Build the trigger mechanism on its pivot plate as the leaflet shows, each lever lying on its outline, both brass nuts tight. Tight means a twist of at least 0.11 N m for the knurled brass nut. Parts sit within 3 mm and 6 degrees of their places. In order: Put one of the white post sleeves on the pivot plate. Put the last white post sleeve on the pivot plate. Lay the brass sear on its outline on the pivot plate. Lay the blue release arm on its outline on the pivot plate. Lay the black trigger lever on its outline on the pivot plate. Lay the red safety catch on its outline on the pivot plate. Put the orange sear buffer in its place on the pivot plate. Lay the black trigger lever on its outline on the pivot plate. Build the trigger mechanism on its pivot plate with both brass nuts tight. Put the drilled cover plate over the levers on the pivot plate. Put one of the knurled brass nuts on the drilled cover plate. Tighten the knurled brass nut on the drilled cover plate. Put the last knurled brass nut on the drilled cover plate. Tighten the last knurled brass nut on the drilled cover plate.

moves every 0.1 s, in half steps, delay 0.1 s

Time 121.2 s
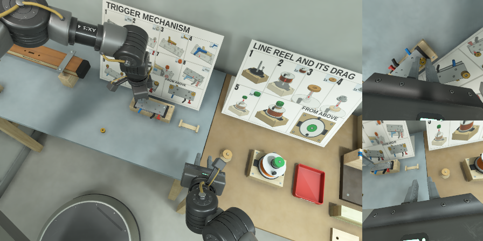C565 R534675301516565574598500478023e563615199 L479696360500600500492500600016e425599353

L498498499500614500500
L500498500500612500500
L500498500500610500500
L500498500502610501500e506492496
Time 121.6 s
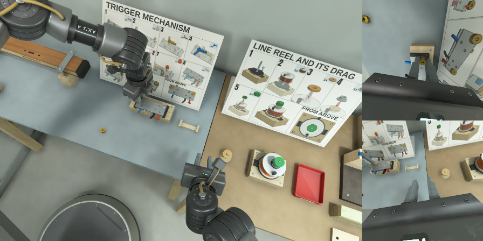C565 R534675301516565574598500478023e563615199 L479696360500600500565500576016e426594352

L498498499502612501500e501502503
L498500499500612500500
L500498500500612500500e502498501
L498498499501612498500e494502504
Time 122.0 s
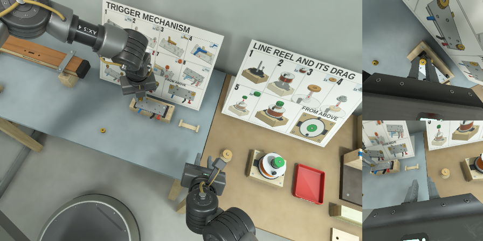C565 R534675301516565574598500478023e563615199 L479696360500600500600500498016e427594351

L498498499500612500500e498504506
L500498500500614500500e501498503
L500498500500612500500e503496499
L500498500500612500500e499502502
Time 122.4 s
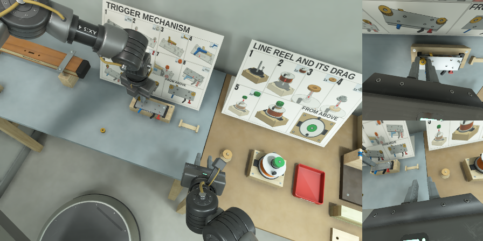C565 R534675301516565574598500478023e563615199 L479696360500600500569500428016e426594352

L498498499500612500500e498502504
L498498499498614499500e497498501
L500498500498612499500e502494501
L498500499500612500500e501502503
